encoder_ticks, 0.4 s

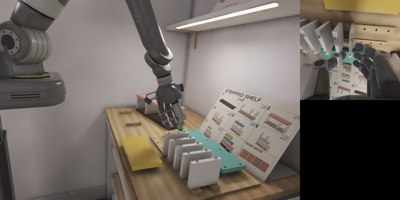R joints 35 30 18 124 -59 13 -52, 563 -172 153, 32 -12 -94, 16 98 -8, 22, tips 0 -24 176, 30 22 178, 0 21 178, -30 21 179. Torso joints 860. Base. Camera 121 -715 419, 48 84 -25, 88 -48 6
2442,2395,2258,3457,1381,2201,1453,22,0,-24,176,30,22,178,0,21,178,-30,21,179,860,0,0,2048

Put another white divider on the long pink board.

2347,2420,2155,3455,1338,2143,1546,23,0,-24,176,30,22,178,0,22,178,-30,22,179,860,0,0,2048
